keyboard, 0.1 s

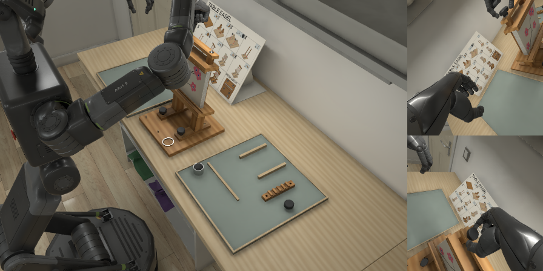R -48 653 1202, -14 99 -4, 44 10 89, 20, tips 17 23 124, 15 71 125, 7 45 70, -10 42 61, -22 41 57. L -257 696 1434, 0 100 0, -100 0 -3, 37, tips 15 -21 124, 21 -73 125, 4 -73 125, -12 -73 122, -27 -75 109. Base. Camera 1887, 0 70 71, 100 0 0

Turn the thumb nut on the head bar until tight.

R> x3 thumb -7 3 0 index 6 -3 0
